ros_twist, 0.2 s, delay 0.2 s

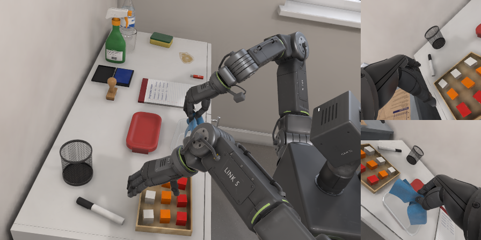R 383 -208 905, 1 0 -100, 99 13 1, 0, tips 14 38 102, 19 47 107, 3 41 105, -11 38 102, -23 40 92. L 462 65 904, 0 0 -100, -100 0 0, 81, tips 13 10 103, 18 -89 104, 3 -90 105, -11 -90 102, -24 -88 86. Camera 456 558 1531, -4 -77 -64, -99 -7 14

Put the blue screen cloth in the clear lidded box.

right_twist: {linear: {x: -0.003, y: -0.002, z: -0.134}, angular: {x: 0.00, y: 0.00, z: 0.53}}
right_gripper: {position: 0.000}
right_thumb: {thumb_x: 0.000, thumb_y: 0.000, thumb_z: 0.000}
right_index: {index_x: 0.000, index_y: 0.000, index_z: 0.000}
right_middle: {middle_x: 0.000, middle_y: 0.000, middle_z: 0.000}
right_ring: {ring_x: 0.000, ring_y: 0.000, ring_z: 0.000}
right_little: {little_x: 0.000, little_y: 0.000, little_z: 0.000}
left_twist: {linear: {x: 0.000, y: 0.000, z: 0.000}, angular: {x: 0.00, y: 0.00, z: 0.00}}
left_gripper: {position: 0.081}
left_thumb: {thumb_x: 0.000, thumb_y: 0.000, thumb_z: 0.000}
left_index: {index_x: 0.000, index_y: 0.000, index_z: 0.000}
left_middle: {middle_x: 0.000, middle_y: 0.000, middle_z: 0.000}
left_ring: {ring_x: 0.000, ring_y: 0.000, ring_z: 0.000}
left_little: {little_x: 0.000, little_y: 0.000, little_z: 0.000}
